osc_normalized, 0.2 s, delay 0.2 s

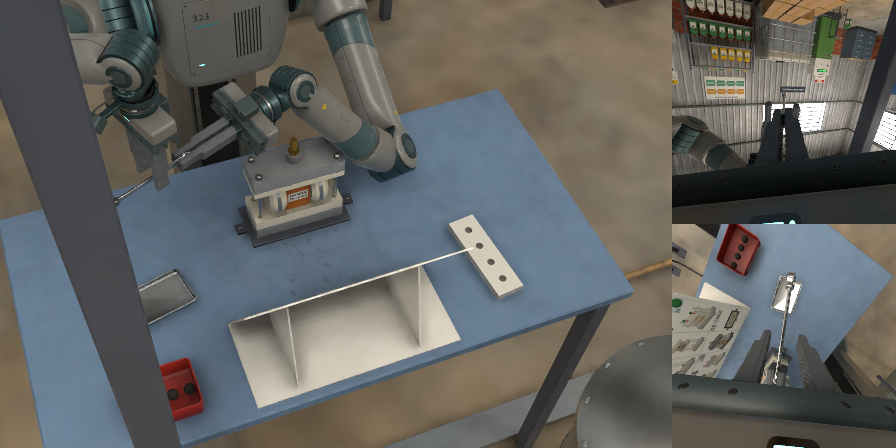R 550 -271 1255, -1 0 -100, -94 -35 1, 40. L 531 -215 1247, 36 -93 0, 91 35 -23, 5. Base. Camera 1532 -395 2420, -53 26 -81, 39 92 3

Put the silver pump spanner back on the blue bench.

[0.000, 0.000, 0.000, 0.000, 0.000, 0.000, 0.37, 0.000, 0.000, 0.000, 0.000, 0.000, 0.000, 1.00, 0.000, 0.000, 0.000]
